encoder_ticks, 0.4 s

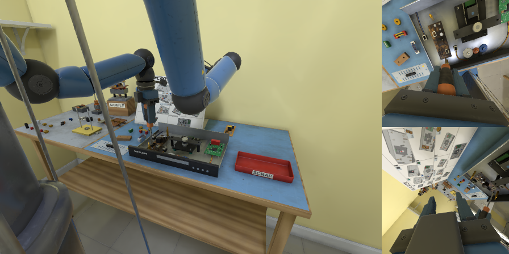R joints 45 13 95 54 -99 50, 516 -402 242, 59 54 -60, -74 8 -66, 50. L joints -51 29 73 0 -102 167, 408 -193 162, 0 0 -100, -90 -43 0, 30. Torso joints 793. Base. Camera -269 -182 436, 87 -24 -43, -26 -97 1
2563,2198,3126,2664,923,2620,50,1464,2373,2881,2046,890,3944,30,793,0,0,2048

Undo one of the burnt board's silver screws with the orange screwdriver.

2563,2198,3127,2664,923,2620,50,1464,2373,2892,2046,882,3614,0,793,0,0,2048
